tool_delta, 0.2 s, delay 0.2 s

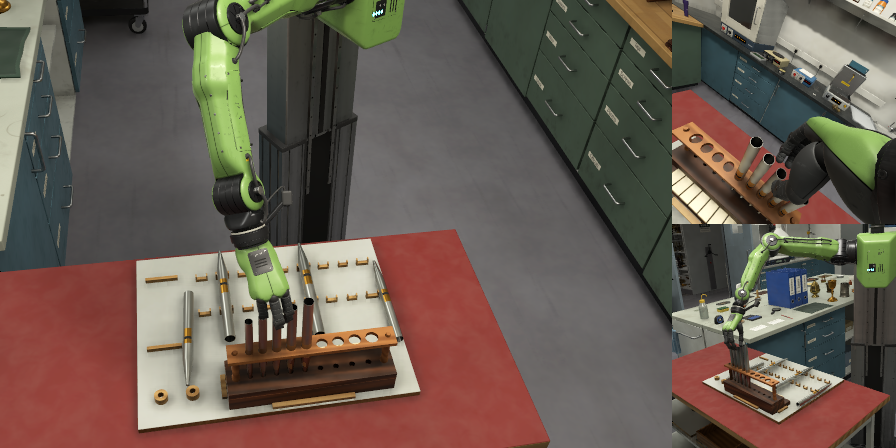R -38 1015 853, 11 99 4, 36 0 -93, 24, tips 15 27 124, 24 66 125, 6 67 125, -10 40 66. Base. Camera 2167, 4 68 73, 100 -6 0

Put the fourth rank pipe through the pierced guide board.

R526502465500513488501t500500500i500500500m500500500r500500500 B500500500
